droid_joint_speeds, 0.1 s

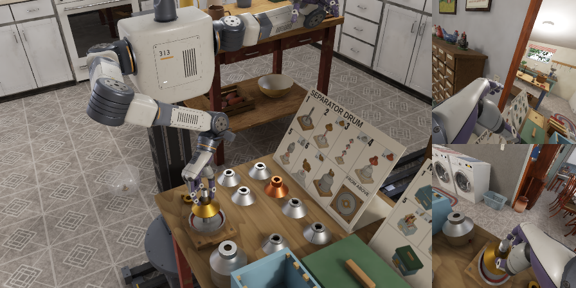R joints 97 13 -121 111 -114 99 9, 496 -96 124, 38 5 -92, 17 -98 2, 18, tips 15 24 124, 14 69 125, 7 45 63, -10 42 56, -22 41 51. L joints 71 91 -10 144 73 -92 116, 390 330 556, 78 -35 -53, -53 -81 -24, 96, tips 15 12 123, 21 -106 124, 4 -106 125, -13 -107 122, -28 -104 102. Torso joints 763. Camera 1282 -403 913, -74 33 -58, 44 90 -5

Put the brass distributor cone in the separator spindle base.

[-0.33, 0.02, 0.03, -0.15, -0.29, 0.05, -0.02, 0.97, 0.000, 0.000, 0.000, 0.000, 0.000, 0.000, 0.000, 0.000, 0.000, 0.000, 0.000, 0.000, 0.000, 0.000, 0.000, 0.01, -0.03, 0.02, 0.01, 0.00, -0.04, 0.00, 0.00, 0.000, 0.000, 0.000, 0.000, 0.000, 0.000, 0.000, 0.000, 0.000, 0.000, 0.000, 0.000, 0.000, 0.000, 0.000, 0.003]
